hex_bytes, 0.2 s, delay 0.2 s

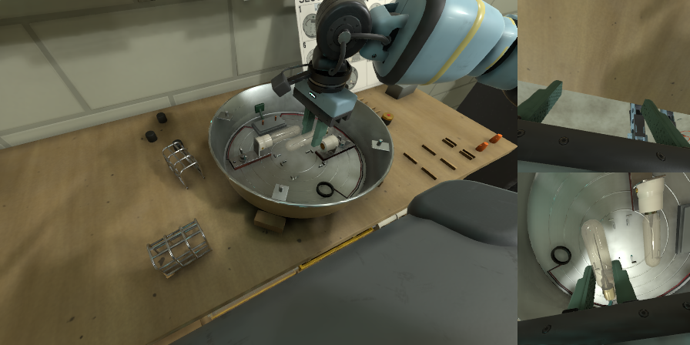R 115 313 349, 0 100 1, -49 -1 87, 24. L -465 264 -58, 1 100 0, 90 -1 43, 110. Base. Head -26 52. Camera 413, 0 78 62, 100 0 0

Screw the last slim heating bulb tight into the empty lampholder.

80280088D800800800D35800800800800800800000800800800800800
